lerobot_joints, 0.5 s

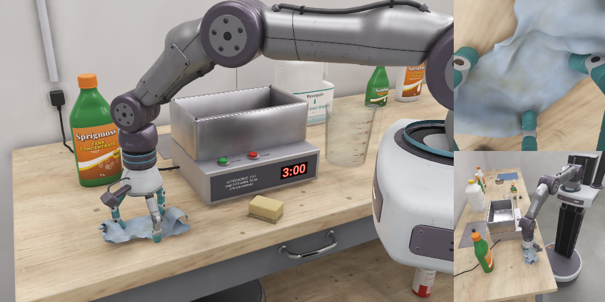R joints 2 79 55 45 35, 545 -20 13, 2 0 -100, 80 -60 2, 80, tips 0 -52 122, 37 22 123, -40 23 123. Torso joints 800. Camera 165 571 461, 31 -86 -40, -94 -34 -1
{"j1.pos": 2.5, "j2.pos": 79.3, "j3.pos": 55.0, "j4.pos": 44.6, "j5.pos": 34.6, "grip.pos": 67, "thumb_x.pos": 0.0, "thumb_y.pos": -51.9, "thumb_z.pos": 121.8, "index_x.pos": 37.3, "index_y.pos": 21.5, "index_z.pos": 123.2, "middle_x.pos": -39.7, "middle_y.pos": 22.9, "middle_z.pos": 123.0, "t1.pos": 800.5}

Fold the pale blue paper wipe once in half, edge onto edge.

{"j1.pos": 3.3, "j2.pos": 81.3, "j3.pos": 47.8, "j4.pos": 50.3, "j5.pos": 33.7, "grip.pos": 95, "thumb_x.pos": 0.0, "thumb_y.pos": -58.9, "thumb_z.pos": 122.9, "index_x.pos": 56.8, "index_y.pos": 33.2, "index_z.pos": 121.4, "middle_x.pos": -57.9, "middle_y.pos": 33.2, "middle_z.pos": 121.2, "t1.pos": 800.5}
